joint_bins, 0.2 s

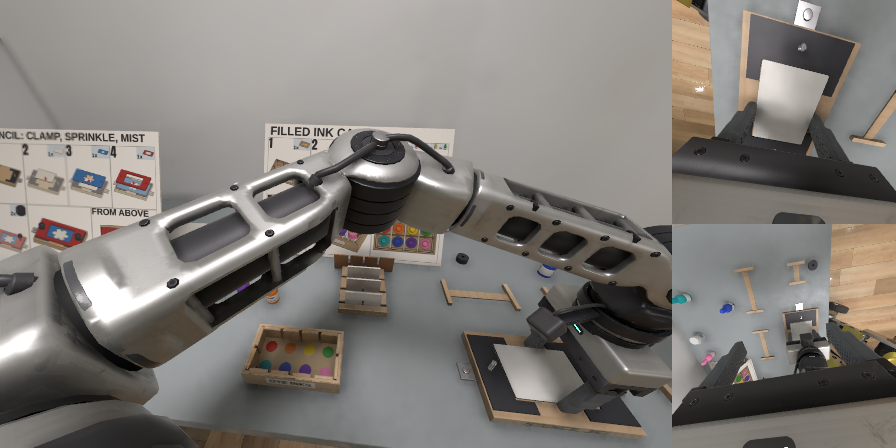R joints 136 33 -127 74 -52 94 -87, 493 -240 265, 0 0 -100, -89 -46 0, 110. L joints 97 -16 -104 65 103 -79 11, 404 -150 29, 0 1 -100, 92 39 0, 73. Torso joints 329. Base. Head 29 35. Camera 117 42 399, 72 39 -58, 48 -88 0

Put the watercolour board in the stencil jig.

128 128 128 128 128 128 128 255 128 128 128 129 128 128 129 145 128 128 128 128 128 128
